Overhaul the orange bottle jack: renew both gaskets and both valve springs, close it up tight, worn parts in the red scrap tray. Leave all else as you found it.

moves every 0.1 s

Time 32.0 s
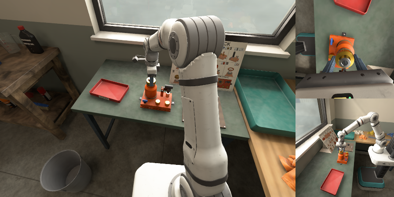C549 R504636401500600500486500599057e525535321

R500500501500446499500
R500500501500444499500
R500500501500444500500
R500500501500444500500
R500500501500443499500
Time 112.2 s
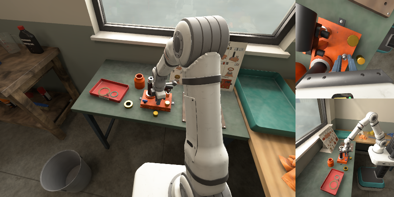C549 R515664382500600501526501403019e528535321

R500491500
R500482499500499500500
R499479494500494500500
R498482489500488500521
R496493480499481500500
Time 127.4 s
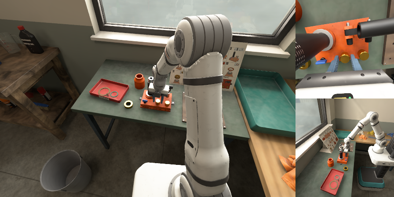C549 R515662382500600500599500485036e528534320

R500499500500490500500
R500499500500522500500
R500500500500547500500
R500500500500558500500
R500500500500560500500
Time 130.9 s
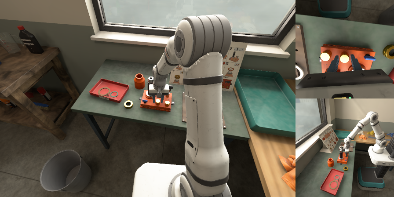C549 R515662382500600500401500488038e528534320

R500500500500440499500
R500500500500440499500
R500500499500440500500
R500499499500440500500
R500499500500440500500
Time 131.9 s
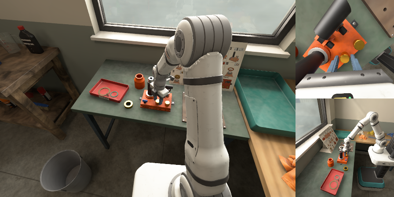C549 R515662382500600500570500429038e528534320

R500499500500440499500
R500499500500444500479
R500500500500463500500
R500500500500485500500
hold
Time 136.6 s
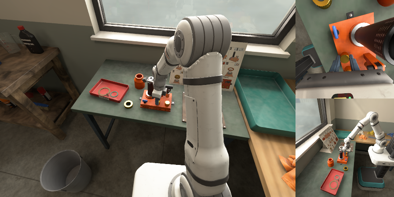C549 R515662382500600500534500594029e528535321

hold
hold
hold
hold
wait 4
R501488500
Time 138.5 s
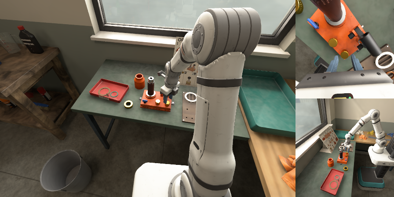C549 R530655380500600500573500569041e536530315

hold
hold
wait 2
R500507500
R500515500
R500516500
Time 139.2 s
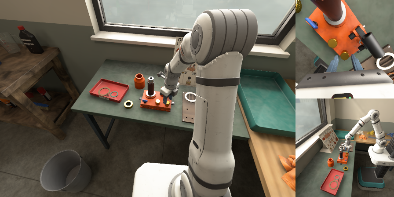C549 R530658380500600500573500569041e536531316

R500512499500500500476
R500507499
R500504500
hold
hold
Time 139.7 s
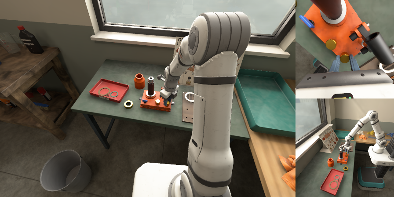C549 R530662380500600500573500569029e535533319

hold
hold
R501500500500492500500
R501500500500482500500
R501500500500471499500
R501500500500461499500
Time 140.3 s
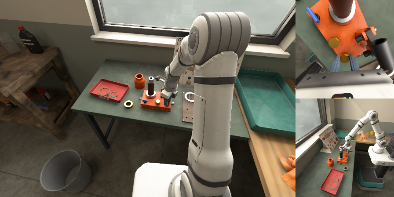C549 R530662380500600500555500583029e535533319

R501500500500450499500
R501500500500443500500
R501500500500440500500
R501500500500439499500
R501500501500438499500
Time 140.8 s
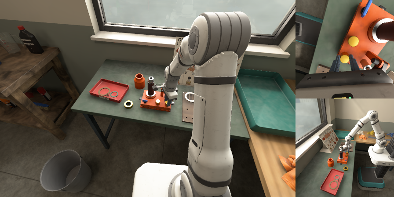C549 R530662379500600500458500591029e535533319

R501500501500438499500
R501500501500439500500
R501500501500439499500
R500500501500438499500
R500500501500438499500
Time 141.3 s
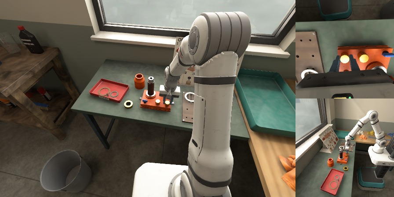C549 R530662379500600500400500502029e535533319

R500500501500439499500
R500500501500439500500
R500500501501439500500
R500500501501438500500
R500500501500438500500
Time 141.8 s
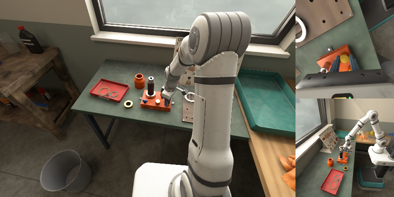C549 R530662379499600500456499410029e536533319

R499500501500439499500
R499500501501440499500
R499500500500439500500
R499500500500439500500
R499500500500443500510
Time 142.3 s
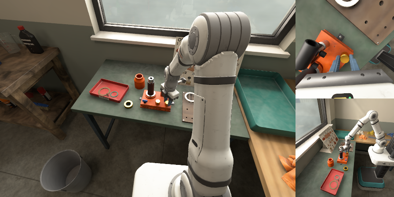C549 R530662380500600500561500421029e535533319

R500500500500463500508
R500500500500490500500
R500500500500522500500
R500500500500547500500
R500500500500559501500
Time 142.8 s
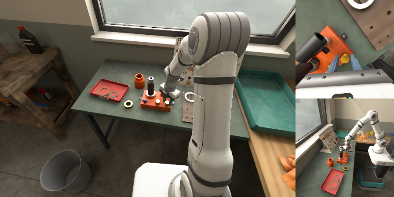C549 R530662380500600500568500427037e535533319

R500500499500561501500
R500499499500561500500
R500499500500561500500
R500500500500561500500
R500500500500561500500
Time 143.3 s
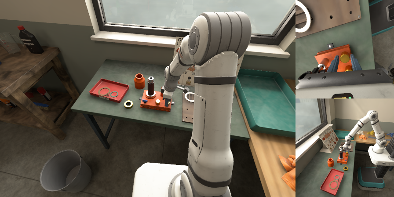C549 R530662380500600500453500412037e536532319

R500500500500560500500
R500500500500560500500
R500500500500561500500
R500500500500561500500
R500500500500561500500
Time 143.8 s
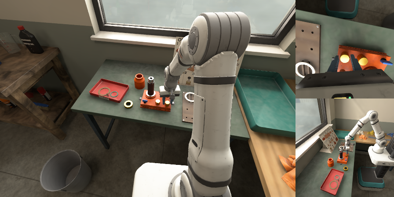C549 R530662380500600500400500503037e535533319

R500500500501561501500
R500499500501561501500
R500499499500561500500
R500500500500560500500
R500500500500560500500
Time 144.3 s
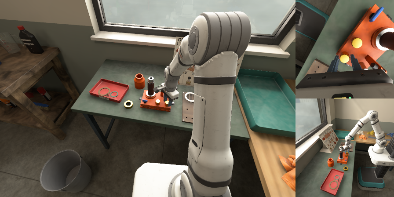C549 R530662380500600500460500591037e535532319

R500500500500561501500
R500500500500561501500
R500500500500561500500
R500499500500557500480
R500499500500536500500
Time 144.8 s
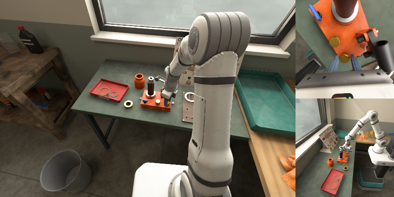C549 R530662380500600500556500583037e535533319

R500500499500514500500
hold
hold
hold
hold
R500500500500475500500
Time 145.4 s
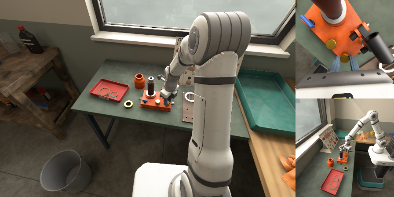C549 R530662379500600500572500569029e535532319

R500500500500450500500
R500500500500440500500
R500500500500440500500
R500500500500440500500
R500500500501439500500
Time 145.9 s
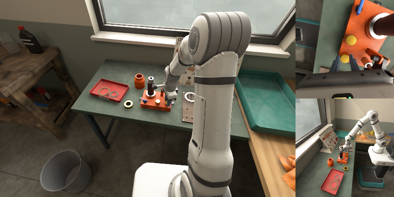C549 R530661379500600500468500595029e535532319

R500500501501439500500
R500500501500439500500
R500500501500439500500
R500500501501439500500
R500500501501439500500
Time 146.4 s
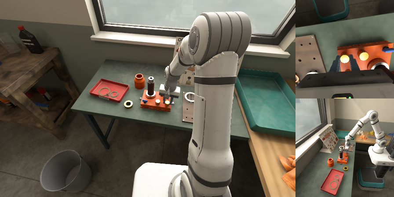C549 R530661379500600500401500512029e536532319

R500500501500439499500
R500500501500439499500
R500500501500439500500
R500500501500440500500
R500500501501440500500
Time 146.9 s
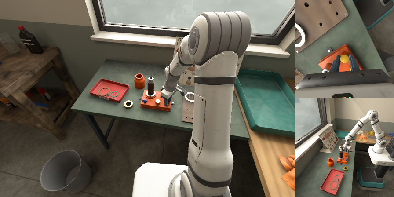C549 R530661380500600499445499416029e535532319

R500500501501439500500
R500500500500439500500
R500500500500439499500
R500500500501439499500
R500500500500439500500
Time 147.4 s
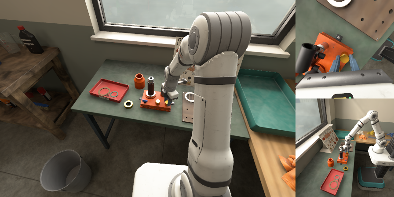C549 R530661379500600500552500415029e535532318

R500500500500443500510
R500500500500463500508
R500500500500490500500
R500500500500522500500
R500500500500547500500
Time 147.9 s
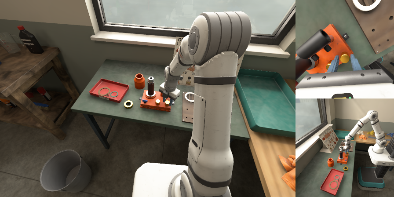C549 R530661380500600500575500434037e535532318

R500500500500559500500
R500500500500561500500
R500500500500561500500
R500500500500561500500
R500500500501561500500
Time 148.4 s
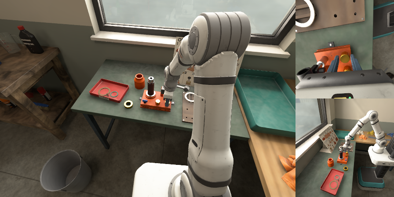C549 R530661380500600500464500407037e535532319

R500500500501560500500
R500499499500560501500
R500499500500561501500
R500500500500561500500
R500500500500561500500
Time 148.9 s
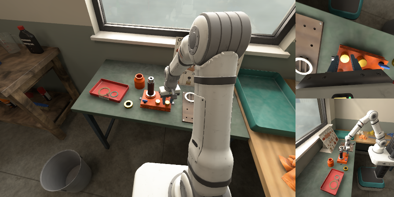C549 R530661380500600500400500492037e535532318

R500500500500561500500
R500500500500561501500
R500500500500561501500
R500500500500561500500
R500499500500560500500
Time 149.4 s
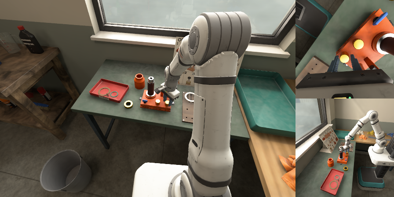C549 R530661380500600500450500587037e535532319

R500500499500560500500
R500500499501561500500
R500500500501561500500
R500499500500561500500
R500500500500557501480
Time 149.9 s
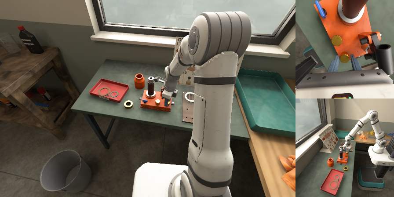C549 R530661380500600500556500583037e535532318

R500500500500536500500
R500500500500510500500
R500499500500478500500
R500500500500453500500
R500500500500442500500
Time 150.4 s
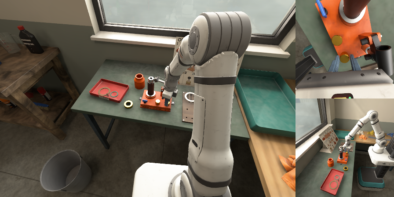C549 R530661380500600500534500594030e535532318

R500500500500440500500
R500499500500439500500
R500499500500439500500
R500499500500439499500
R500499501500439499500
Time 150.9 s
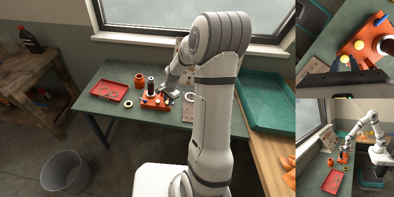C549 R530661379500600500430500572029e535532318

R500499501500439500500
R500499501500439500500
R500499501500439499500
R500499501500439499500
R500499501500439499500
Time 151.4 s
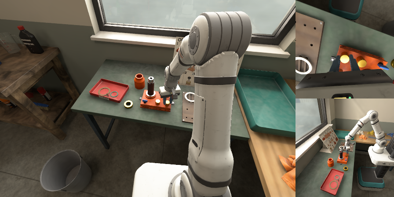C549 R530661379500600500405499468029e535532318

R500499501500439499500
R500499501500439499500
R500499501500439500500
R500499501501439500500
R500499500501440500500
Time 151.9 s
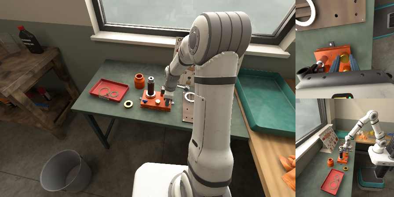C549 R530661379500600499488499401029e536532318

R500499500500440500500
R500499500501439499500
R500499500501439500500
R500499500500443500510
R500499500500463500508
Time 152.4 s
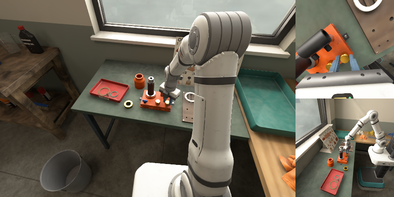C549 R530661379500600500576500435030e535532318

R500499500500485500500
R500500500
hold
hold
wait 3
R500500500500525500500
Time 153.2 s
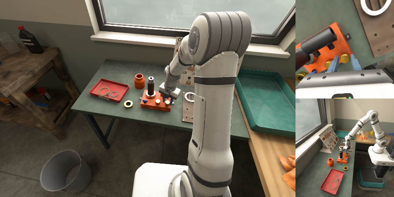C549 R530661380500600500584500445037e535532318

R500500500500550500500
R500500500500560500500
R500500500500561500500
R500500500501561500500
R500500500501561500500
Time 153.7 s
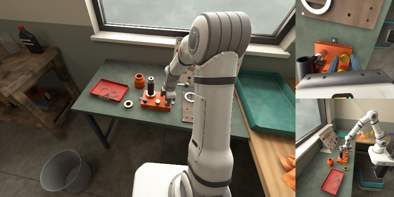C549 R530661380500600500496500400037e535532318

R500499499500561500500
R500499499500561501500
R500500500500560501500
R500500500500560500500
R500500500500561500500
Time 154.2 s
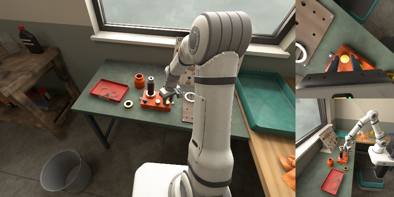C549 R530661380500600500409500459037e535532318

R500500500500561500500
R500500500500561501500
R500500500500561501500
R500499500500561500500
R500499500500560500500
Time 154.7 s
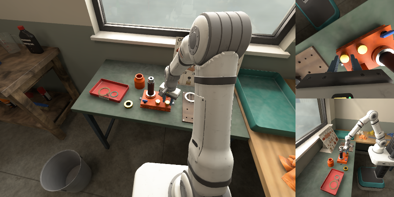C549 R530661380500600500424500565037e535532318

R500500500500560500500
R500500499500561500500
R500500500501561500500
R500500500501561500500
R500500500500561501500
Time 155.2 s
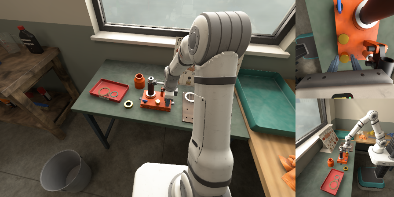C549 R530661380500600500526500597037e535532318

R500499500500557501480
R500499500500536500500
R500500499500514500500
hold
hold
